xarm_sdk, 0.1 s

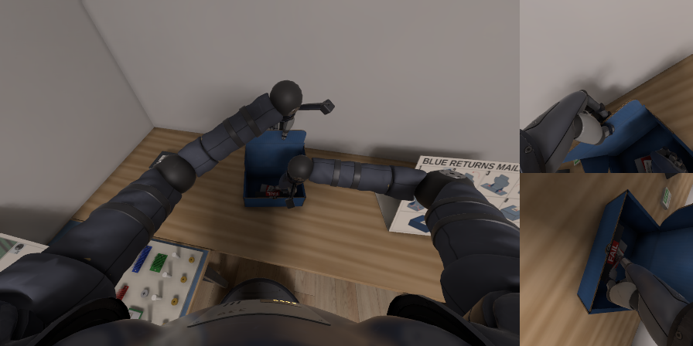R 489 -153 70, 9 -59 -80, 46 74 -50, 0, tips 30 83 86, 25 143 98, 5 40 64, -9 38 59, -21 38 55. L 599 -89 270, 4 0 -100, -99 12 -4, 0, tips 15 -38 124, 23 -51 126, 5 -51 125, -13 -47 122, -27 -49 109. Base. Head -1 52. Camera 124 -1 664, 61 -1 -79, -1 -100 0
right.set_servo_cartesian([488.7, -153.5, 70.2, -148.2, 19.8, 159.9])
right.set_gripper_position(0)
right.move_thumb(30.2, 83.2, 86.2)
right.move_index(25.4, 142.7, 97.6)
right.move_middle(5.5, 40.4, 64.0)
right.move_ring(-9.5, 37.9, 58.5)
right.move_little(-20.9, 37.7, 54.6)
left.set_servo_cartesian([599.4, -89.4, 269.9, -178.0, 0.2, -96.8])
left.set_gripper_position(0)
left.move_thumb(15.3, -37.6, 124.1)
left.move_index(22.8, -51.1, 125.6)
left.move_middle(4.7, -50.7, 125.1)
left.move_ring(-12.6, -47.5, 121.7)
left.move_little(-27.2, -49.0, 108.7)
base.move(0.0, 0.0, 0.0)
head.move(-0.6, 52.2)

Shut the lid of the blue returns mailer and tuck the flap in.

right.set_servo_cartesian([491.7, -155.7, 68.1, -147.8, 19.8, 160.0])
right.move_index(25.7, 138.2, 103.0)
right.move_ring(-9.4, 38.2, 58.3)
right.move_little(-20.6, 37.8, 54.4)
left.set_servo_cartesian([609.7, -89.6, 268.8, -181.0, -0.1, -96.8])
left.move_thumb(14.6, -57.1, 116.3)
left.move_index(20.2, -38.4, 119.8)
left.move_middle(3.9, -48.6, 123.7)
left.move_ring(-12.0, -45.2, 120.6)
left.move_little(-27.1, -49.1, 108.7)
